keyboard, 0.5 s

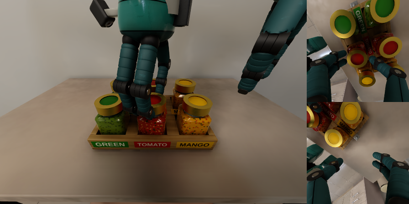R 161 57 160, 1 100 -1, 72 0 69, 71, tips 0 -45 145, 12 43 147, -12 43 147. L -2 97 153, 0 100 -1, 41 1 91, 53, tips 0 36 145, 12 -35 146, -12 -34 146. Base. Head 0 35. Camera 193, 0 57 82, 100 0 0

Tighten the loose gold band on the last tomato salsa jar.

L> q61
